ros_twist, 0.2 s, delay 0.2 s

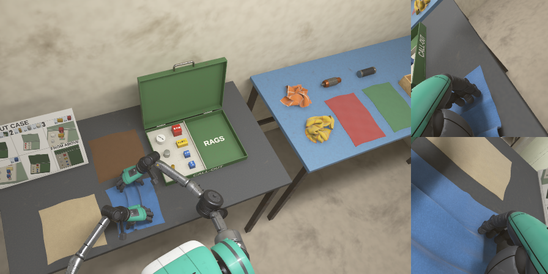R 633 -79 14, 1 1 -100, 19 98 1, 89, tips 16 -5 125, 21 98 125, 4 100 125, -13 98 122, -28 98 106. L 451 -29 14, 0 -1 -100, 18 98 -1, 90, tips 15 8 124, 21 -98 126, 4 -96 125, -12 -98 122, -28 -98 106. Base. Camera -84 180 1637, 40 -37 -83, -53 -84 12

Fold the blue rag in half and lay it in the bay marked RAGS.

right_twist: {linear: {x: -0.003, y: 0.000, z: -0.002}, angular: {x: 0.00, y: 0.00, z: 0.00}}
right_gripper: {position: 0.088}
right_thumb: {thumb_x: 0.000, thumb_y: 0.033, thumb_z: 0.011}
right_index: {index_x: 0.000, index_y: -0.020, index_z: 0.005}
right_middle: {middle_x: 0.000, middle_y: -0.031, middle_z: 0.007}
right_ring: {ring_x: 0.000, ring_y: -0.016, ring_z: 0.000}
right_little: {little_x: 0.000, little_y: -0.015, little_z: 0.005}
left_twist: {linear: {x: 0.000, y: 0.000, z: 0.000}, angular: {x: 0.00, y: 0.00, z: 0.00}}
left_gripper: {position: 0.095}
left_thumb: {thumb_x: -0.004, thumb_y: -0.010, thumb_z: 0.000}
left_index: {index_x: 0.000, index_y: 0.000, index_z: 0.000}
left_middle: {middle_x: -0.001, middle_y: 0.005, middle_z: -0.003}
left_ring: {ring_x: 0.000, ring_y: 0.006, ring_z: 0.000}
left_little: {little_x: 0.000, little_y: -0.014, little_z: -0.004}
cmd_vel: {linear: {x: 0.000, y: 0.000}, angular: {z: 0.00}}
